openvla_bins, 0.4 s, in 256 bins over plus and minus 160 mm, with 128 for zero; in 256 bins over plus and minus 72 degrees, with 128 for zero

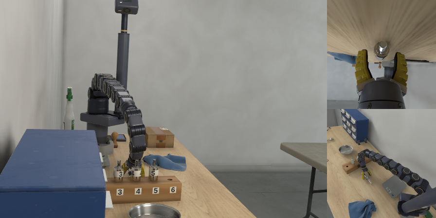R -121 245 1549, -18 66 73, -98 -4 -20, 58. Camera 510, 6 -99 -15

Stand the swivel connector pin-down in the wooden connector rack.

127 136 130 128 128 129 152
